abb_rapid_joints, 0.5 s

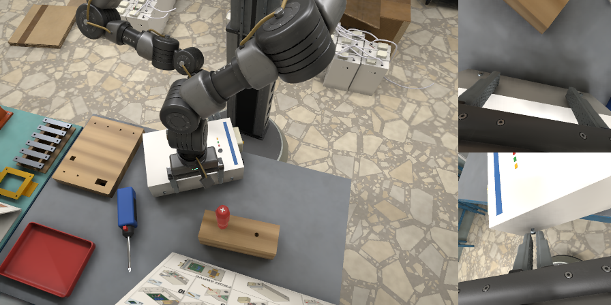R joints 31 25 -91 113 0 -52 -107, 346 39 25, 39 59 -71, 55 -76 -34, 7. L joints 87 -1 -128 72 -55 2 22, 567 81 60, 8 6 -99, 58 -81 0, 109. Torso joints 881. Base. Camera 847 284 794, -47 -19 -86, -38 92 0
T_ROB_R: MoveAbsJ [30.5,25.1,-91.2,113.5,-0.3,-52.0,-106.9], vmax, fine, tool0;
T_ROB_R: g_MoveTo 7.3;
T_ROB_L: MoveAbsJ [86.8,-0.6,-127.5,71.7,-55.2,2.5,21.5], vmax, fine, tool0;
T_ROB_L: g_MoveTo 108.7;
Set_torso [881.5];
Set_base [0.0,0.0,0.0];

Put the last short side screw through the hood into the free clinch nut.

T_ROB_R: MoveAbsJ [30.6,25.2,-91.1,113.4,-0.5,-51.9,-106.7], vmax, fine, tool0;
T_ROB_R: g_MoveTo 20.3;
Set_base [0.1,0.0,0.0];
